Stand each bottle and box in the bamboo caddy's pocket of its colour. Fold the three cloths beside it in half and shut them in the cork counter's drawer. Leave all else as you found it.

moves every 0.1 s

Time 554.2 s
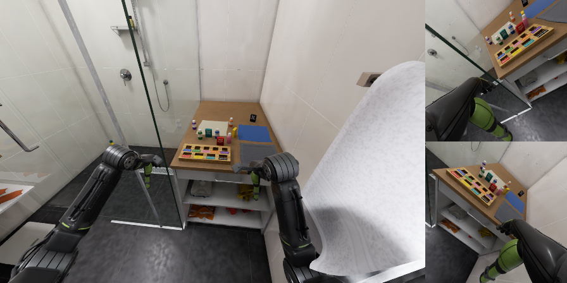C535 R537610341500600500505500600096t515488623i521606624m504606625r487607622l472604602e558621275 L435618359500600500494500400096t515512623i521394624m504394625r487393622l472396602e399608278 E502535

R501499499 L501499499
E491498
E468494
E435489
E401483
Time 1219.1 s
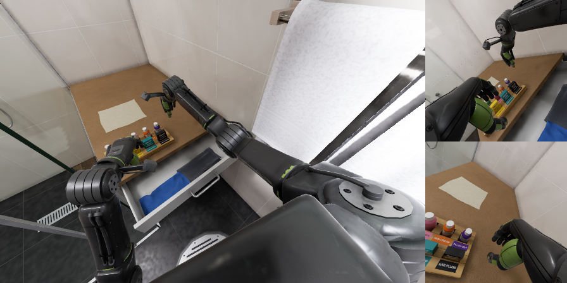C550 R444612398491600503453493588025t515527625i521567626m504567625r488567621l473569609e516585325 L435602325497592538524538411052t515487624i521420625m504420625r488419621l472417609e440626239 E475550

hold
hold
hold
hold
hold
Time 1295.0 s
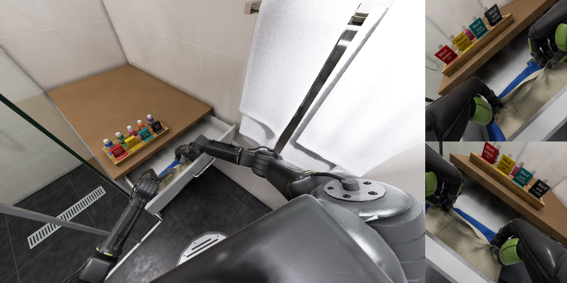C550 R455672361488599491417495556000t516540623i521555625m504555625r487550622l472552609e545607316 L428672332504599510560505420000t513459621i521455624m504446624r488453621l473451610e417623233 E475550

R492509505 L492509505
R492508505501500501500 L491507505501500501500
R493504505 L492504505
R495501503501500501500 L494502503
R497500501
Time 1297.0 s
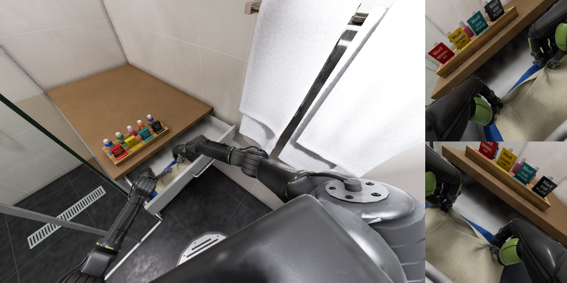C550 R450676366487599492417493556001t516540623i521555625m504555625r487550622l472552609e536606316 L423676336502599511560507420000t513459621i521455624m504446624r488453621l473451610e417622236 E475550

R498499501 L497499501
R499499501 L499499500
hold
hold
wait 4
L501498500
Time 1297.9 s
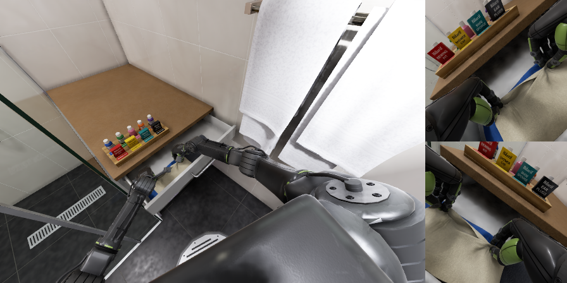C550 R449676367487599492417493556001t516540623i521555625m504555625r487550622l472552609e534605316 L422676336503599511560507420000t513459621i521455624m504446624r488453621l473451610e416622236 E475550

hold
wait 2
Rt500508497i499494498m500498499r500502500l500502500 Lt505481491i498513493m500504498r500498500l499499500
Rt500499499i500502499m500505500r500508500l498509501 Lt504494498i500499499m500497500r499492501l499492501
Rt499488501i500511500m500511501r500516501l499513500 Lt503510503i501483502m500489502r499480502l498484501
Rt499485502i500514501m500513501r500517500l501515500 Lt502516504i501481502m500486502r500486500l500484500
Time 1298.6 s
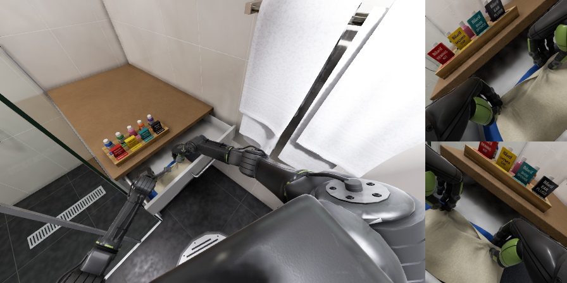C550 R449676367487599492417493556007t516537623i521558625m504560625r487558622l471560610e534605316 L422676337503599511560507420000t514459621i522449625m504442624r487444623l471443610e417622237 E475550

Rt499487502i500512501l501510499 Lt501516503i500486501r501492499l501490499
Ri500505500l501507500 Li499491500r501494499l501494499
Rt500498500l500504500 Ll501495499
hold
hold
hold
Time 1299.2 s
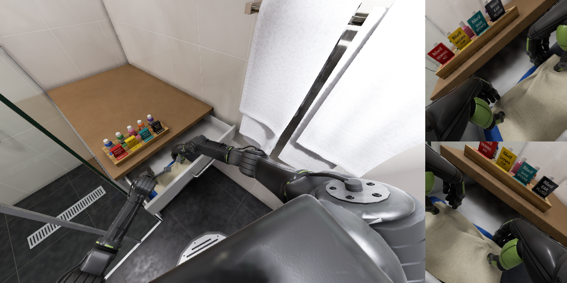C550 R449676367487599492417493556030t515525625i521569625m504569626r487570622l472572609e534605316 L422676337503599511560507420028t515475624i521432626m504431626r488431622l473429609e417622237 E475550

hold
hold
R502493498 L501494498e496499501
R503487497 L502488497e495498500
R504481496 L503481497e495498500
R503477496 L503477497
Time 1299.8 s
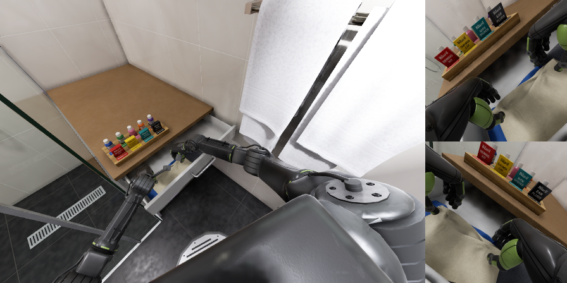C550 R450670366487599492417493556030t515525625i521569625m504569625r487570622l472572609e538605317 L423670336502599511560508420028t515475624i521432626m504431626r488431622l473429609e415621236 E475550

R503475497500500501500 L503476497
R503475497e513493507 L503476497501499500500
R503475497500500501500 L502475498501499501500
R503475498501500501500 L502475498501500501500
R502474498 L502475498
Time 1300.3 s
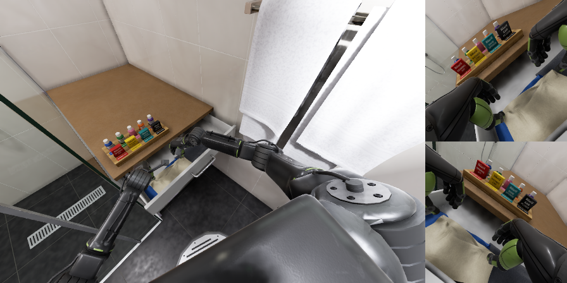C550 R451657365485599494418491556030t515525625i521569625m504569625r487570622l472572609e545602320 L424657335502599513560509421028t515475624i521432626m504431626r488431622l473429609e413620236 E475550

R502475498500500501500 L502476497501500501500
R502480498500500501500 L502481498
R501487498 L502487499
R500493499 L501492499
L500497499
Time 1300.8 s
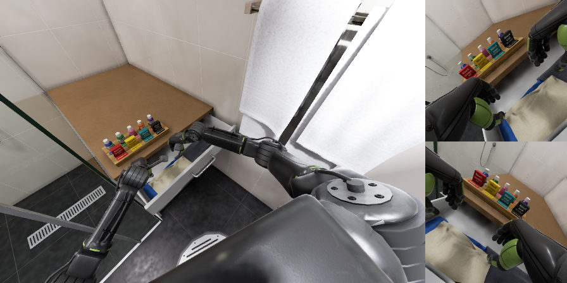C550 R452649364484598494418490556030t515525625i521569625m504569625r487570622l472572609e548600321 L425649334501599514560510421028t515475624i521432626m504431626r488431622l473429609e412620237 E475550

hold
hold
R507495495503501503500t500495500i500505500m500505500r500505500l500505500 L501491498501501501500t500506501i500494500m500495500r500494500l500494500
R515491490506502506500t500493500i500507500m500507500r500507500l500507500 L500483497501502501500i500493500m500494500r500493500
R523488485508503508500 L500474496502503501500t500505500l500495500e489494502
R527486482510503509500 L501469495502504502500
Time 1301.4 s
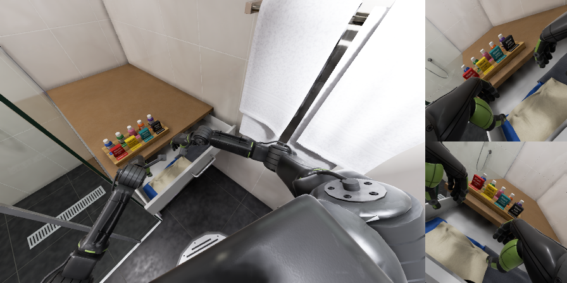C550 R457646361476597502420480557042t515519625i521575625m504576626r487576622l472578610e559603317 L425643333500599515558513420039t515480625i521426626m504426626r488425622l473423609e410618237 E475550

R528486482511503510500 L500468495502504502500
R528486482511504510500 L499468496502504501500
R526488484511504511500 L499471496502504502500
R525491486511503511500 L498475496503504502500
R524495487510503511500 L498478498503503501500
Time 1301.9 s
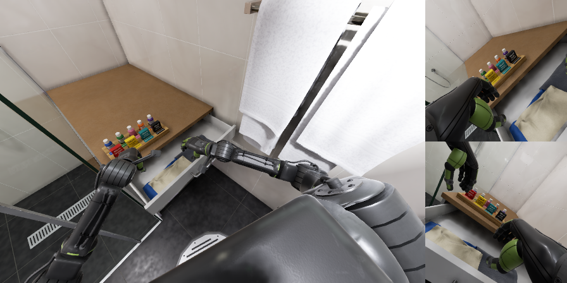C550 R470640354461589522430455555044t515518625i521576625m504576626r487577622l472579609e579609300 L424628332498598519552518416041t515481624i521425626m504425626r488424622l473423609e405615238 E475550

R522497489510502511500 L498481498502503501500
R521499490510502511500 L497482498502503502500
R521499490510503511500 L497482499503503502500
R521499490511503511500 L497482499503503501500
R521499490511503511500 L497482498503503501500e491493501
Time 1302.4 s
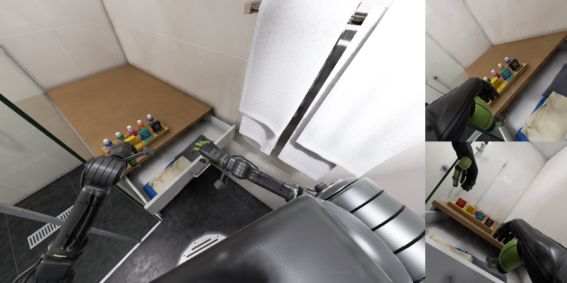C550 R481638349445573540444432547044t515518625i521576625m504576626r487577622l472579609e586616276 L422618332496597524546523414041t515481624i521425626m504425626r488424622l473423609e402613239 E475550

R521500490510503511500 L498482498503503501500
R521500491510502511500 L497483498503503502500
R521500491511502511500 L497482498503503502500
R520499491510503511500 L498483499502503501500
R516499493508502509500 L498486499502502501500
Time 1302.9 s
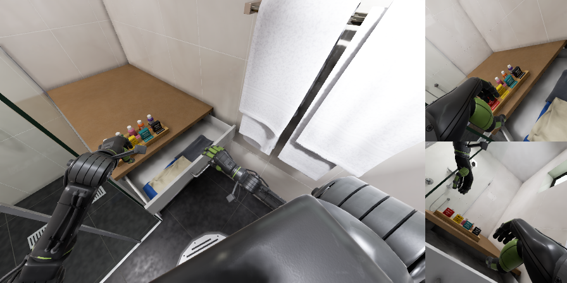C550 R494637344434549557463413532044t515518625i521576625m504576626r487577622l472579609e583620254 L421608332495595530540529413041t515481624i521425626m504425626r488424622l473423609e398610240 E475550

R511500495506501506500 L498490499502502501500
R506500497503501503500 L499495499
hold
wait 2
L501499499
R499499499
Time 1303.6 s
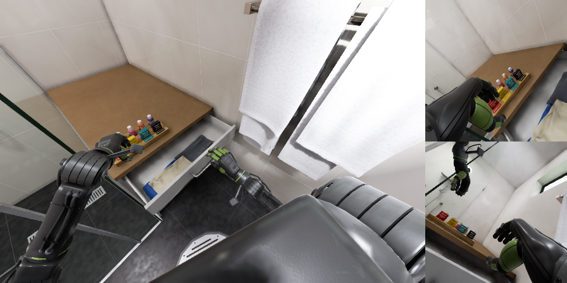C550 R497637343432542561469409528044t515518625i521576625m504576626r487577622l472579609e581620250 L420606332495595532538531413041t515481624i521425626m504425626r488424622l473423609e397609240 E475550

hold
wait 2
R500500499 L500501499
R500505499e498507499 L500505499e499506500
R500512499e499515499 L500512499e499513501
R500519499e500520500 L500519498e500519501
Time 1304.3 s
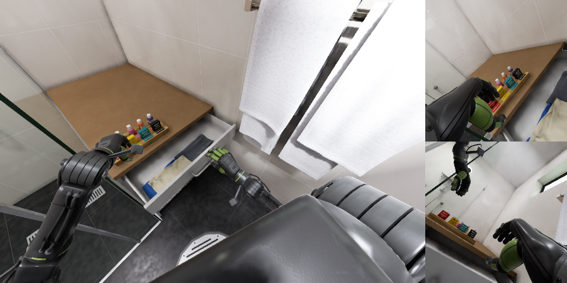C550 R496637343432542561469409528044t515518625i521576625m504576626r487577622l472579609e581621250 L420606332495595532538531413041t515481624i521425626m504425626r488424622l473423609e397609240 E475550

R500523499e499522501 L500523498e500522498
R500524499e498522500 L500524499e501523498
R500523500e498522500 L500523500e501522499
R500520500e499521500 L500520500e500521500
R500519499e501520500 L500519499e500520501
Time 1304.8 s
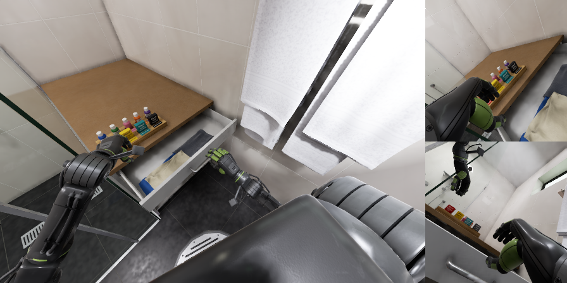C550 R496639343432542561469409527044t515518625i521576625m504576626r487577622l472579609e580621250 L420607332495595532538531413041t515481624i521425626m504425626r488424622l473423609e397610240 E475550

R500520499e501520500 L500520499e500520500
R500519499e500520500 L500519499e500520501
R500518500e500521500 L500519500e500520501
R500520500e500521500 L500519500e500520501
R500520500e500521500 L500519500e500520501
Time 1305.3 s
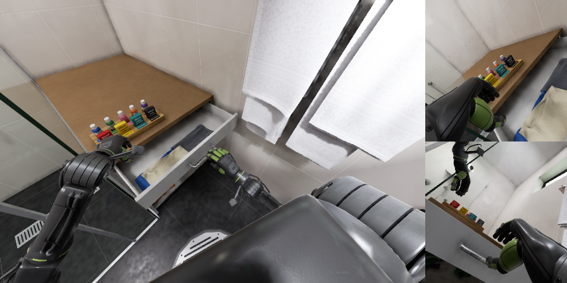C550 R496639343432542561469409527044t515518625i521576625m504576626r487577622l472579609e580621250 L420607332495595532538531413041t515481624i521425626m504425626r488424622l473423609e397610240 E475550

R500515500e502520500 L500516499e500519503
R500509500e503515500 L500509499e499514504
hold
L500499500
hold
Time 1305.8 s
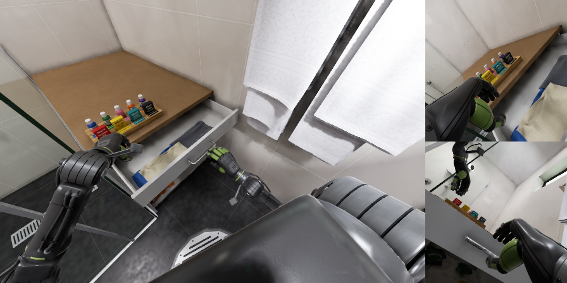C550 R496637343432542561469409527044t515518625i521576625m504576626r487577622l472579609e581621251 L420605332495595532538531413041t515481624i521425626m504425626r488424622l473423609e396609241 E475550

hold
hold
R497501502
R493503506
R489506509
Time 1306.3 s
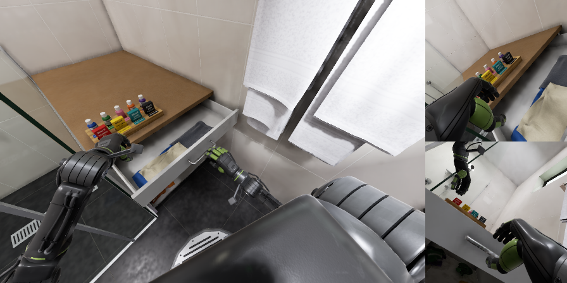C550 R495638344432542561469409527044t515518625i521576625m504576626r487577622l472579609e579621252 L420605332495595532538531413041t515481624i521425626m504425626r488424622l473423609e396609241 E475550

R486508511
R485508512499499500500
R486507512
R489506509
R493504505
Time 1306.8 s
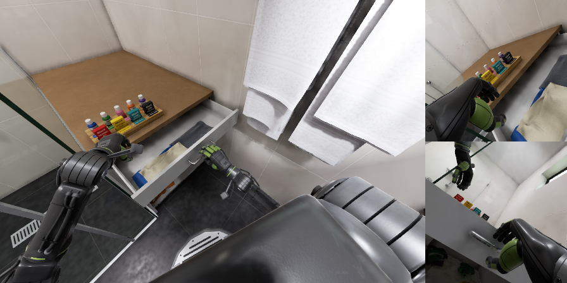C550 R488642350432542560468409528044t515518625i521576625m504576626r487577622l472579609e573625259 L420606332495595532538531413041t515481624i521425626m504425626r488424622l473423609e397609241 E475550

R497502503
R499500501
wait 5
R501500500
hold
hold
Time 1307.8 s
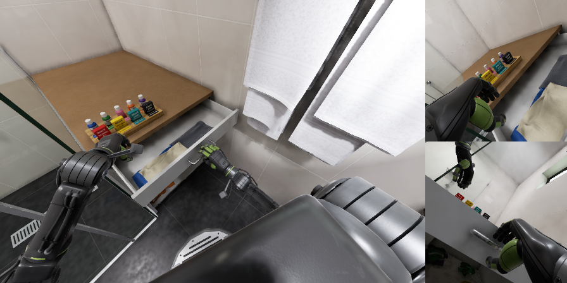C550 R487643351432542560468409528044t515518625i521576625m504576626r487577622l472579609e572625260 L420606332495595532538531413041t515481624i521425626m504425626r488424622l473423609e397609241 E475550

hold
Rt500507500i500495500m500494500r500495500l500496500
hold
Rt500506500i500495500m500494500r500495500l500496500
Rt500505500i500495500m500494500r500495500l500496500
Rt500505500i500495500m500494500r500495500l500496500
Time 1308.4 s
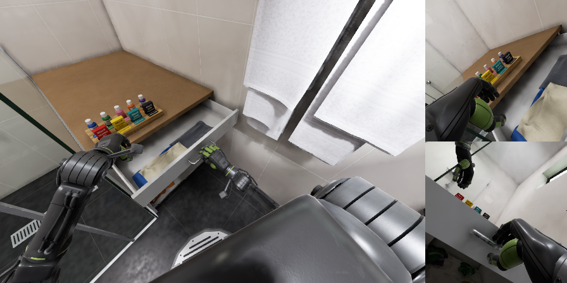C550 R487643351432542560468409528027t515526625i521569625m504568626r487569622l472573609e572625260 L420606332495595532538531413041t515481624i521425626m504425626r488424622l473423609e397609241 E475550

Rt500504500i500495500m500494500r500495500l500495500
Rt500505500i500495500m500494500r500495500l500495500
Rt500504500i500495500m500494500r500495500l500495500
Rt500504500i500495500m500494500r500495500l500494500
Rt500505500i500495500m500494500r500495500l500494500
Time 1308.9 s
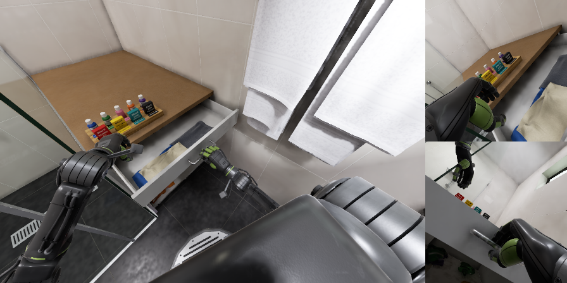C550 R487643351432542560468409528012t515533625i521561625m504558626r487561622l472565609e572625260 L420606332495595532538531413041t515481624i521425626m504425626r488424622l473423609e397609241 E475550

Rt500505500i500495500m500494500r500494500l500494500
Rt500505500i500495500r500494500l500494500
Rt500505500i500495500m500499499r500499500l500494500
Rt500505500i500494500l500494500
Rt500506497i500496498m501496498r500497499l500493500
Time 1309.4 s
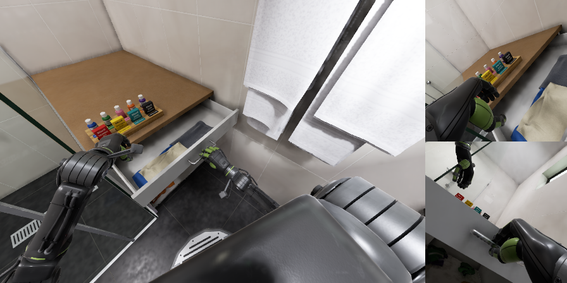C550 R487643351432542560468409528004t515538625i521556626m504556626r487559622l472557610e572625260 L420606332495595532538531413041t515481624i521425626m504425626r488424622l473423609e397609241 E475550

Rt502516493i499491496m501492497r501496498l501498499
Rt503526488i499486493m501490496r501495498l501496499
Rt503528487
Rt503526488l501497499
Rl501496499
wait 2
R500499499
R499499501
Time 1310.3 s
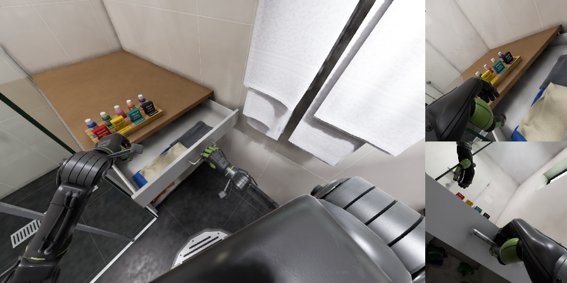C550 R487643352432542560468409527000t515540624i521553625m505552625r488556621l472555610e572625260 L420606332495595532538531413041t515481624i521425626m504425626r488424622l473423609e397609241 E475550

R497499503
R494499505
R491499507
R489499509
R488499510
